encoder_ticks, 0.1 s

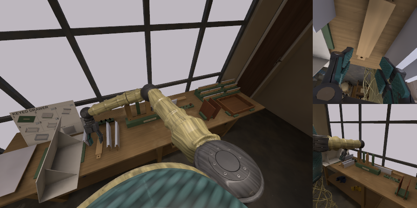R joints 79 19 77 77 116 79 75, 705 67 915, -49 20 -85, -38 -92 1, 60. Torso joints 818. Base. Head -39 43. Camera 116 -52 1672, 57 -46 -68, -62 -78 0
2949,2264,2927,2928,3362,2945,2899,60,818,0,0,2048,1608,2540

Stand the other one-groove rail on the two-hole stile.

2918,2251,2929,2888,3380,2944,2869,60,818,0,0,2048,1608,2540
